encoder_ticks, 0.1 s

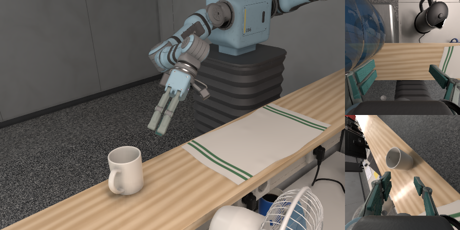R joints 23 70 82 26 -92 122, 362 -702 128, 15 -69 -71, -61 50 -61, 56. L joints 101 -14 13 3 -114 15, 536 85 225, 0 0 -100, 0 -100 0, 120. Torso joints 489. Camera 960 -1103 511, -72 53 -44, 62 78 -6
2315,2845,2984,2342,1007,3437,56,3202,1891,2198,2082,747,2216,120,489

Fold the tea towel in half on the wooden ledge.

2381,2828,2958,2411,934,3535,56,3206,1892,2189,2083,753,2216,120,489
